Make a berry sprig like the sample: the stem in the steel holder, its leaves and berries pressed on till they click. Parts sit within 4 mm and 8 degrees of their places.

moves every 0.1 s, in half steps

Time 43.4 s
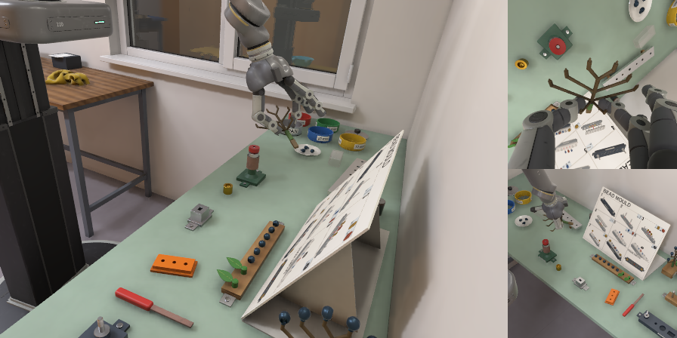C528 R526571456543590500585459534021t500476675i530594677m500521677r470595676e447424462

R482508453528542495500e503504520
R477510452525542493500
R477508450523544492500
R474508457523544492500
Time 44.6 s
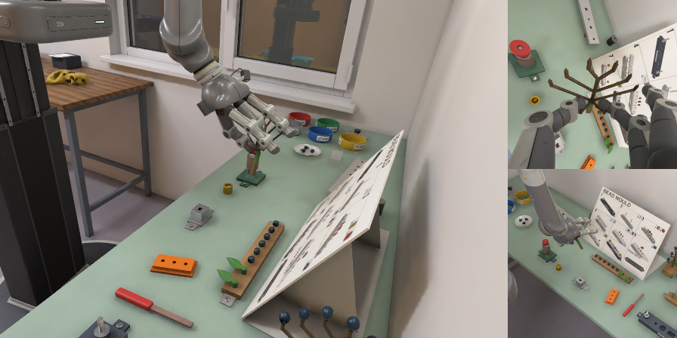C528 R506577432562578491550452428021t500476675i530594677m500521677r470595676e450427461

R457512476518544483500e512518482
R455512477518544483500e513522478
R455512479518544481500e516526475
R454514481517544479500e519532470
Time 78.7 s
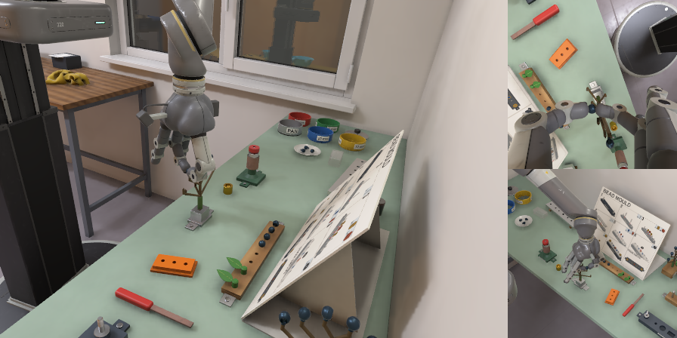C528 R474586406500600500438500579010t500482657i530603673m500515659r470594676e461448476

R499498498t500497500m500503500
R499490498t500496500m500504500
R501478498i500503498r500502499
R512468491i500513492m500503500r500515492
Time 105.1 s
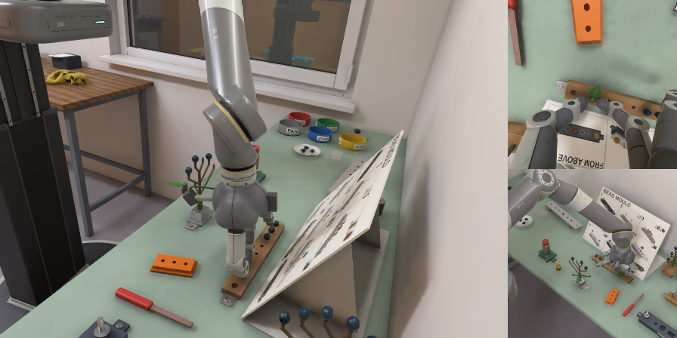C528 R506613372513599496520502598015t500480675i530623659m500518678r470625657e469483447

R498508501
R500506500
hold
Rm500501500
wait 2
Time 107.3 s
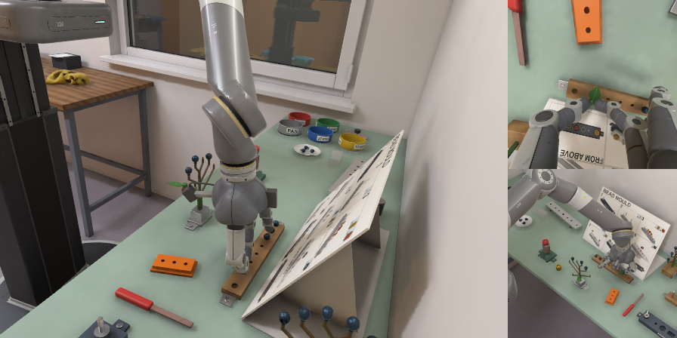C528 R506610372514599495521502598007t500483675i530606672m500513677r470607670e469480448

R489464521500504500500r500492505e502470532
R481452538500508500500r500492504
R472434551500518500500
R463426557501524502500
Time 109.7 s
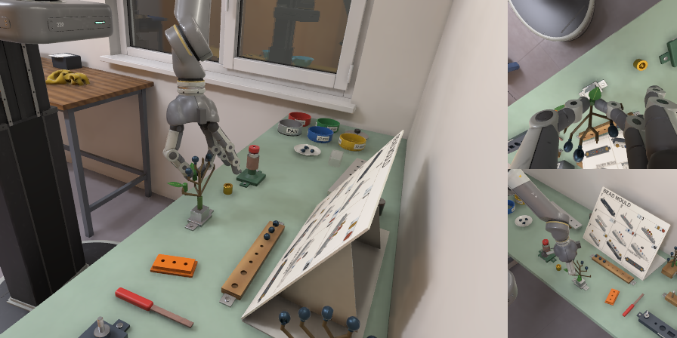C528 R474593424507599486587501550007t500484675i530602674m500513677r470595676e456449496

hold
hold
hold
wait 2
R502500499497502505500
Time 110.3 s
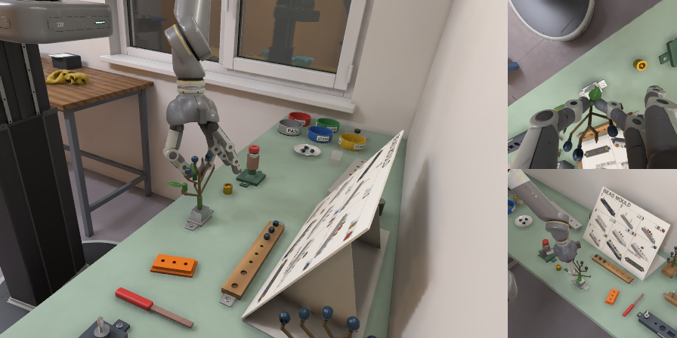C528 R474593424507599486587501550007t500484675i530602674m500514677r470595676e456449496

R504500499494502508500
R502500499495502505500
hold
R499502498
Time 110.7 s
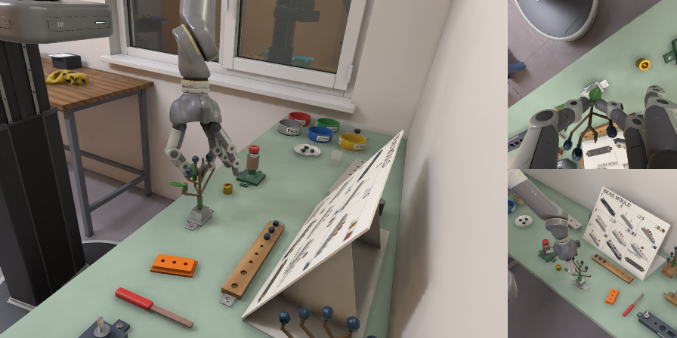C528 R474593424503599484587505549007t500484675i530602674m500514677r470595676e456450499

R499504498
R500506500
hold
R501504502
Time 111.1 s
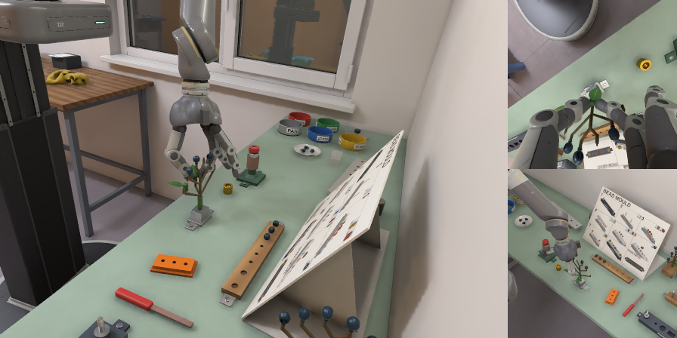C528 R474594424503599484587505549007t500484675i530602674m500514677r470595676e456451499

R501506502
R501506502
R501504504
R501506504
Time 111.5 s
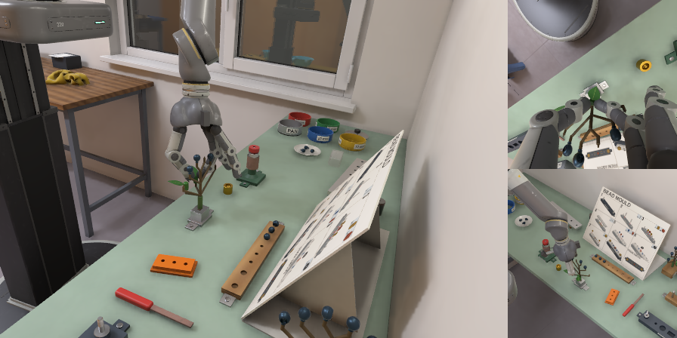C528 R474595425503599483587505549005t500485674i530602674m500513677r470595676e457452499

hold
R501506502
hold
R502504501
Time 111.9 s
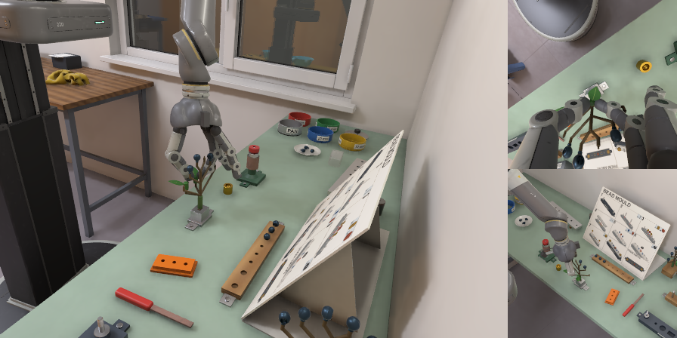C528 R474595425503599483587505549006t500484675i530602674m500513677r470595676e457452499

hold
hold
hold
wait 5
R502502501499500504500
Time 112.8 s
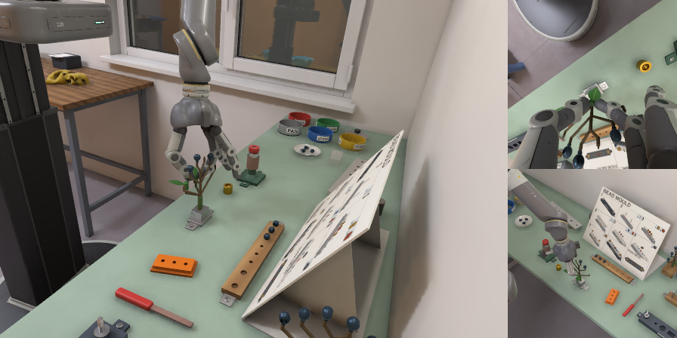C528 R474595425503599483587506549006t500484675i530602674m500513677r470595676e457452499

R505500503496500509500
R507502504495500512500
R505504505493500512500
hold
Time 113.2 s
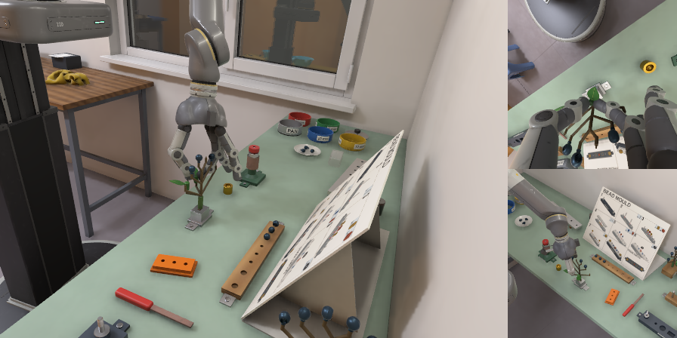C528 R475595425496598480587513548006t500483675i530602674m500512677r470595676e456455503

hold
R503508503t500506498i500506496m500498499
hold
hold
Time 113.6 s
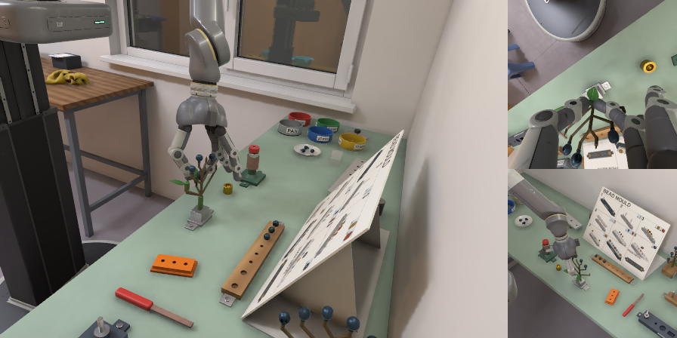C528 R475595425496598480587514548005t500483675i530603674m500511677r470595676e456455504

hold
hold
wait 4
R503504503
R503500503
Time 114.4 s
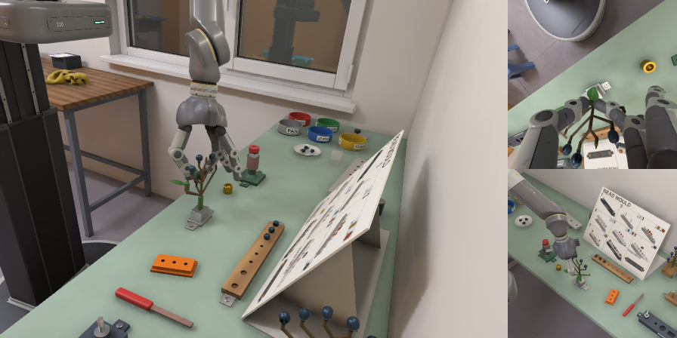C528 R475595425496598480587514548006t500483675i530603673m500511677r470595676e456455504

R501494504
R501490504
R496492499
R492496492t500503499m500498500
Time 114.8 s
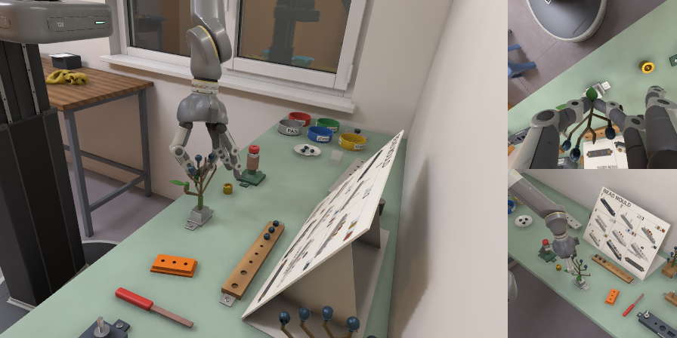C528 R475593426495598479586515548000t500487674i530603673m500511676r470595676e455455505

R494498491t500499501i500508495r500504498
Ri500510493r500509496
Ri500511493r500511495
Rt500500501i500508494m500499500r500509495
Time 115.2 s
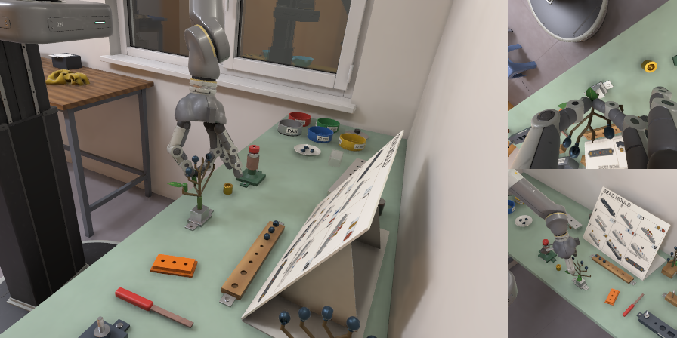C528 R474593425495598479586515548000t500486675i530609669m500510676r470603673e455454504

Rt500498501i500510492m500503501r500512492
Rt500499501i500508493m500504502r500516489
Ri500510491r500515488
R500500500m500503502r500511491
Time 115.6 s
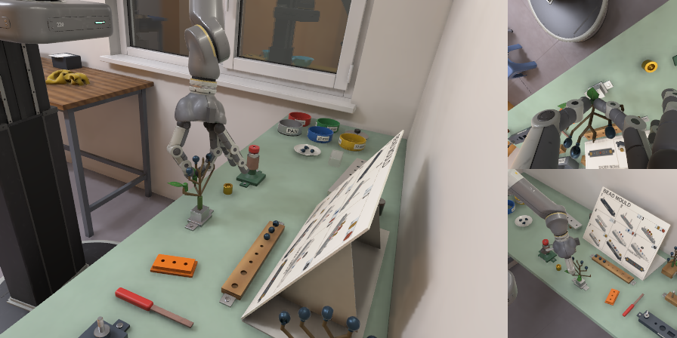C528 R474593424495598479586515548004t500485676i530620661m500512678r470620661e455454504

Ri500505496
Rm500502501
Rr500505496
Rr500505496
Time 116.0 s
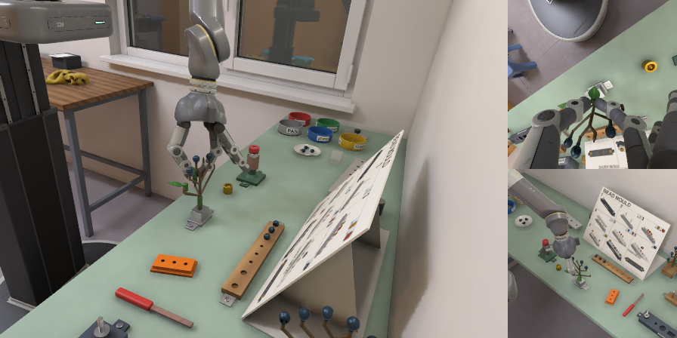C528 R474593425495598479586515548006t500485676i530625657m500514679r470622659e455454504

Rr500503497
hold
Rm500500501
Rm500499500r500503497
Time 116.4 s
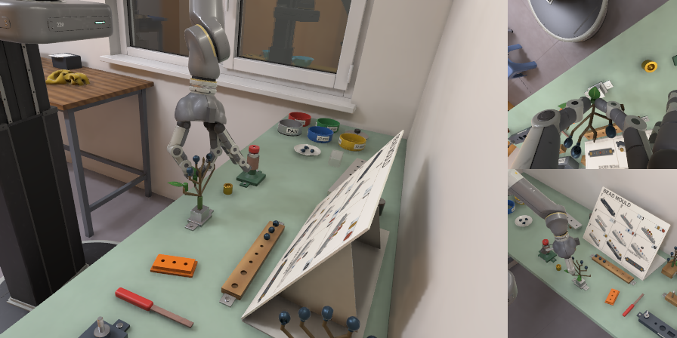C528 R474593425495598479586515548006t500485676i530625657m500514679r470623659e455454504

hold
hold
hold
hold
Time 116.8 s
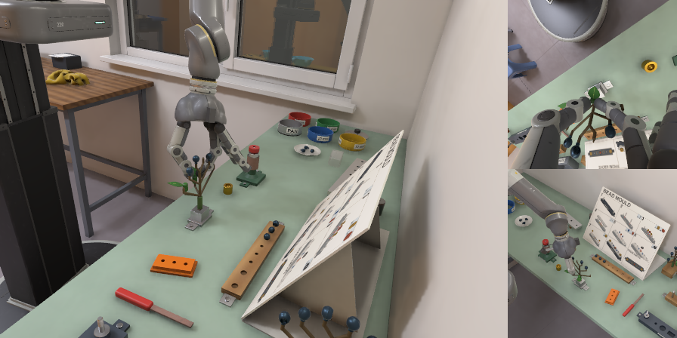C528 R474593425495598479586515548005t500485676i530625657m500513679r470622659e455454504

Rm500500499
hold
hold
hold
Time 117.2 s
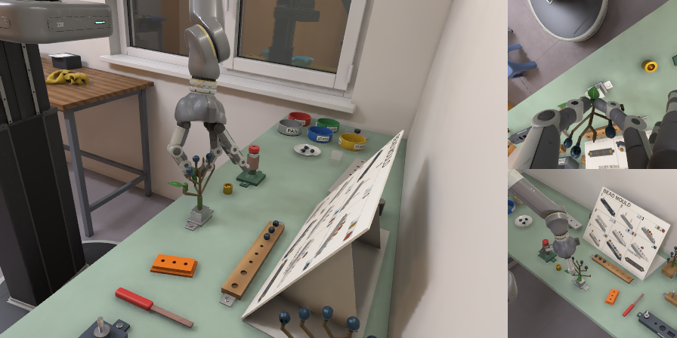C528 R474593425495598479586515548005t500485676i530625657m500513678r470622659e455454504

hold
hold
hold
Rm500500501
hold
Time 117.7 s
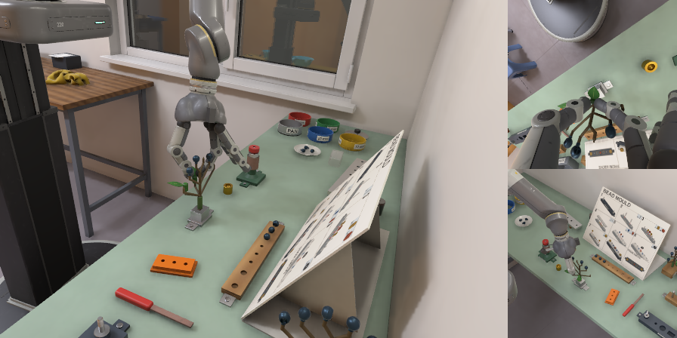C528 R474593425495598479586515548005t500485676i530625657m500513678r470623659e455454504

hold
hold
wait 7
Rm500501500
hold
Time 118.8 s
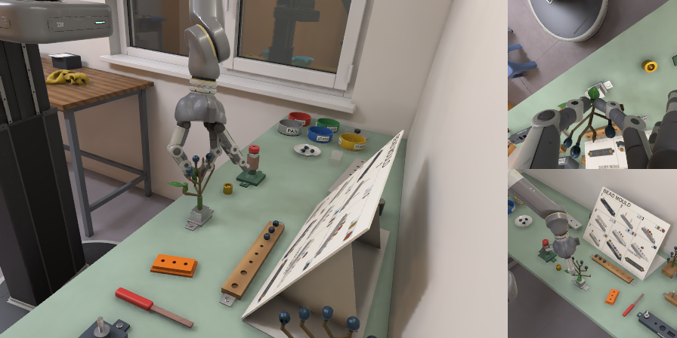C528 R474593425495598479586515548004t500485676i530625657m500513678r470623659e455454504

hold
hold
hold
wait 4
Rm500500499
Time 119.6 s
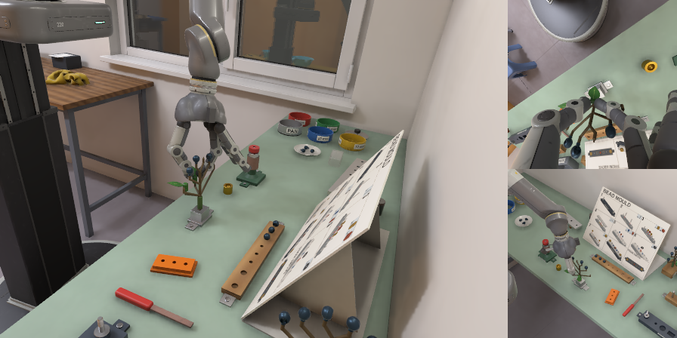C528 R474593425495598479586515548005t500485676i530625657m500513678r470623659e455454504

hold
hold
hold
Rm500500501
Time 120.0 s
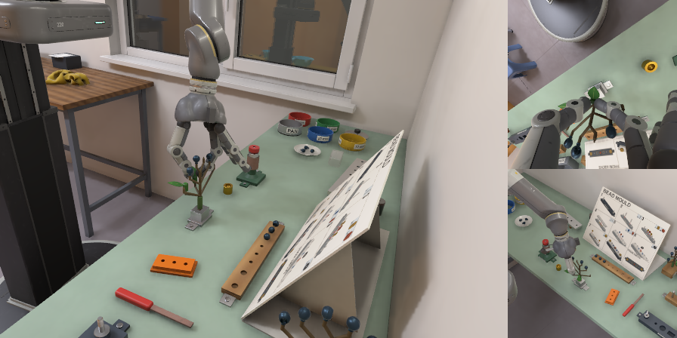C528 R474593425495598479586515548005t500485676i530625657m500513677r470623659e455454504

hold
Rm500499501
R500500500503496495500
R498502499504492491500
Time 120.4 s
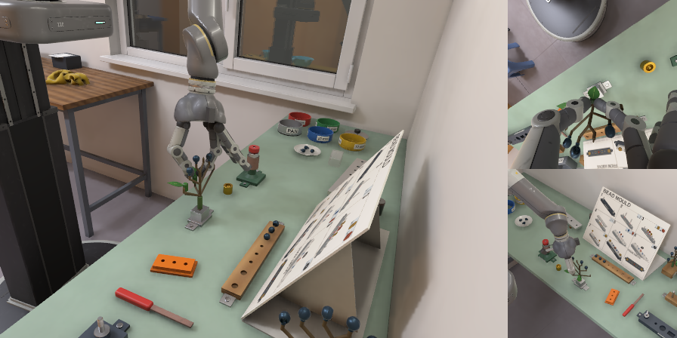C528 R474593425498598480586512550004t500485676i530625657m500512678r470623659e455453503

R495502497505490488500
R495500497507488488500
R495502497507488486500
R497502497509488485500
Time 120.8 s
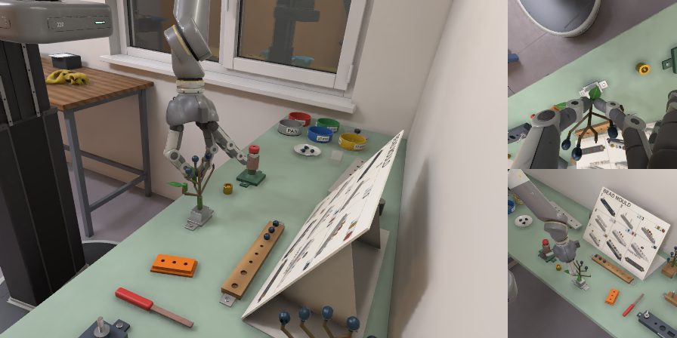C528 R473593424509598485582501558004t500485676i530625657m500513678r470623659e456448496

R495502497509490487500
R495502497507492488500
R499500498506494490500
R499500498504498493500
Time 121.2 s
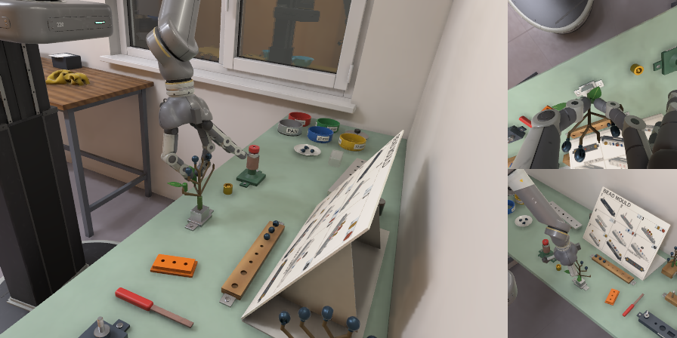C528 R473593424518598491578492562004t500485676i530625657m500513678r470623659e457447491

hold
R499502498502500499500
hold
R500500500
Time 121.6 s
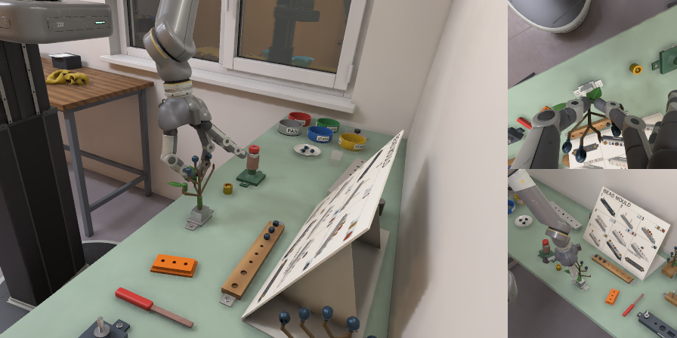C528 R473593424519598492578490562004t500485676i530625657m500513678r470623659e458447490

hold
hold
Rm500500499
hold
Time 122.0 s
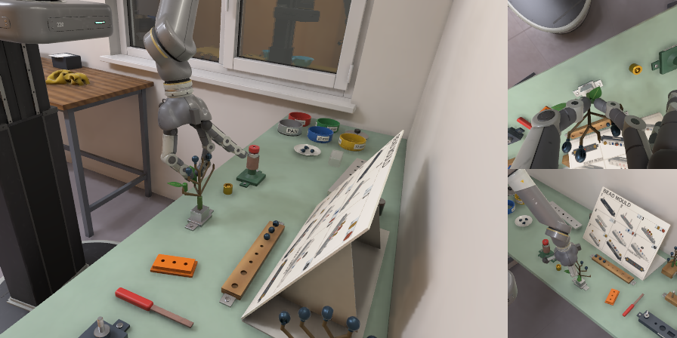C528 R473593424519598492578490562005t500485676i530625657m500513678r470623659e458447490

R500500500500502500500
R500500500499508502500
R500502500499512502500
R502500501497512503500
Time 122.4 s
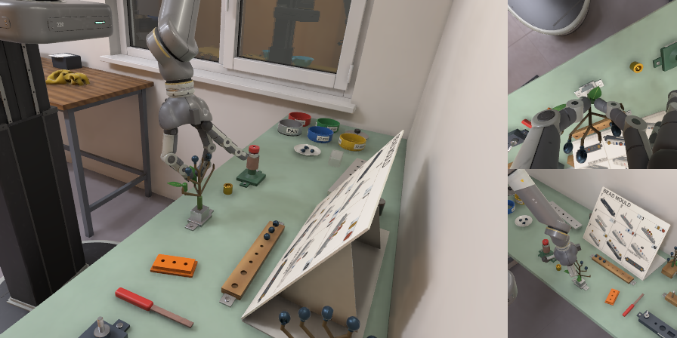C528 R473593424517598490582492557005t500485676i530625657m500513678r470623659e458447490

R502500501497510505500
R502500501497508505500m500499500
hold
R500500500500502500500
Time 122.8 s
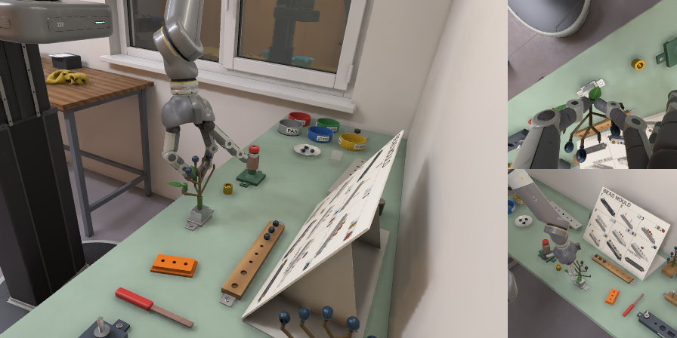C528 R473593424514598488585495553005t500485676i530625657m500513678r470623659e457446491

hold
Rm500499501
hold
hold
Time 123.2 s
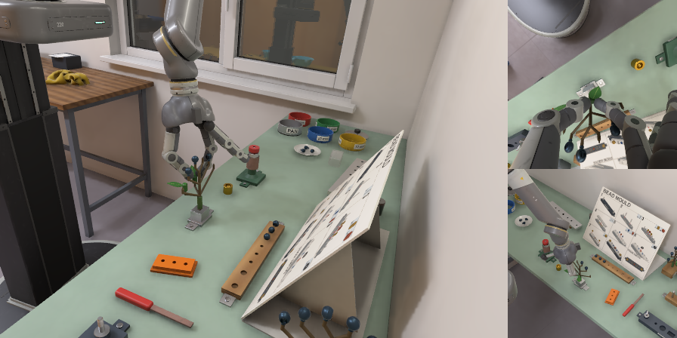C528 R473593424514598488585494553005t500485676i530625657m500513679r470623659e457445491

hold
R501502502496502501500
R501502504495504503500
R502502506495506503500
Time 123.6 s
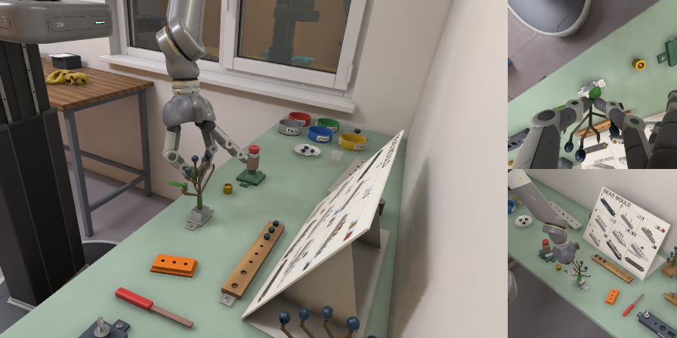C528 R473593425512598485586497551004t500485676i530625657m500512679r470623659e456445492

R503504503494504502500m500500499
R502504501494502502500
R501502504
R501504504498500501500
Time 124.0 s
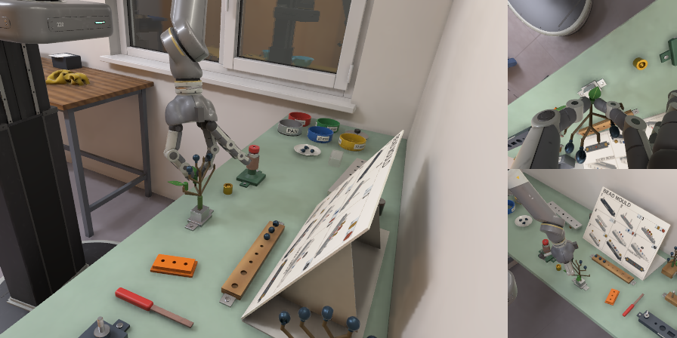C528 R474594425511598482587499550005t500485676i530625657m500513678r470623659e456446495

R501504502498500501500
R500504500
Rt500499500
hold
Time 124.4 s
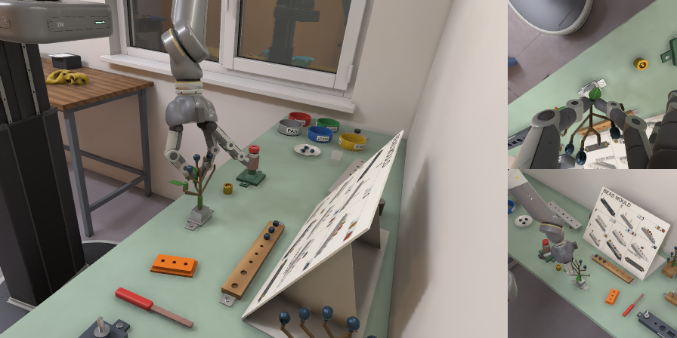C528 R474594425511598481587500550005t500485676i530625657m500513678r470623659e456446495

hold
Rm500500501
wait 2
Rt500492500m500508500
R500500500t500491500m500509500
R500498500t500491500m500509500
R500494500t500497500m500504500
